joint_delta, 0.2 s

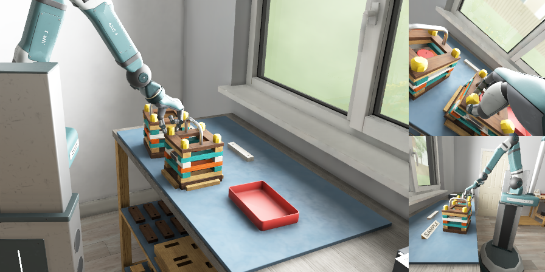R joints 63 12 138 -8 7, 279 -380 177, 8 2 -100, 37 -93 1, 14, tips 14 26 124, 15 67 125, 6 43 71. Torso joints 663. Base. Camera -1079 -396 714, 92 -7 -38, -6 -100 3

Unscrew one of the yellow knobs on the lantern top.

R518502542419733486t504523493i503481494m500501500 B500500500
